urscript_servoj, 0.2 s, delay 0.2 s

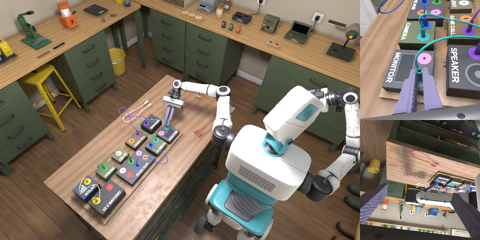R joints 85 20 -33 94 111 -97 -17, 382 20 381, -15 78 -61, -98 -19 0, 128. L joints 88 23 100 79 40 86 99, 93 626 76, -74 -19 -64, -25 97 0, 11. Torso joints 358. Base. Camera -679 -2 1325, 52 36 -77, 58 -82 1
servoj([1.4852, 0.3436, -0.5792, 1.6474, 1.9423, -1.6844, -0.2890]) # right
rq_move(0) # right
servoj([1.5385, 0.4045, 1.7409, 1.3756, 0.6945, 1.4961, 1.7209]) # left
rq_move(234) # left
set_torso([0.358])
set_base([0.000, 0.000, 0.0000])

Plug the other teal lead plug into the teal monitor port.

servoj([1.4882, 0.3395, -0.5823, 1.6441, 1.9402, -1.6838, -0.2880]) # right
servoj([1.5083, 0.4159, 1.7728, 1.3532, 0.7174, 1.4866, 1.7413]) # left
rq_move(255) # left
set_base([0.000, 0.000, 0.0001])
